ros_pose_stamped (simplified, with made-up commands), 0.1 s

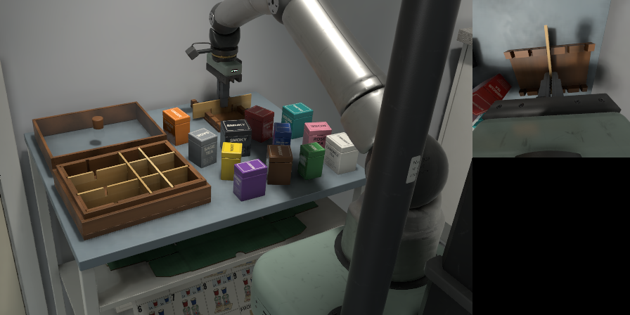R 722 -59 41, 0 0 -100, 100 0 0, 3. Base. Camera -416 553 620, 75 -44 -50, -48 -88 4
pose: {position: {x: 0.7217, y: -0.0593, z: 0.0406}, orientation: {x: 0.707, y: 0.707, z: -0.001, w: 0.002}}
gripper: {position: 0.0030}
base: {forward: 0.0000, left: 0.0000, turn_left: 0.000}

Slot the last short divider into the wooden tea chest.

pose: {position: {x: 0.7218, y: -0.0594, z: 0.0408}, orientation: {x: 0.707, y: 0.707, z: -0.001, w: 0.002}}
gripper: {position: 0.0000}
base: {forward: 0.0000, left: -0.0001, turn_left: 0.000}
